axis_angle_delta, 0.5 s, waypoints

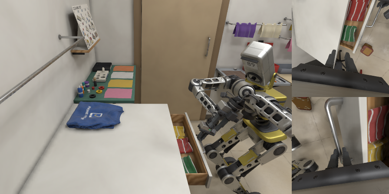R 388 53 702, 41 -5 -91, 90 -12 42, 14. L 462 288 993, 49 -6 -87, -86 11 -50, 29. Base. Camera 900 928 1526, -15 -87 -48, -99 16 2

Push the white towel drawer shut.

right position: 9.3 -1.2 0.1; rotation: -0.15 -0.99 -0.03 8.0; gripper: 1.3
left position: 0.0 0.0 0.0
base: 0.0 0.0 0.0
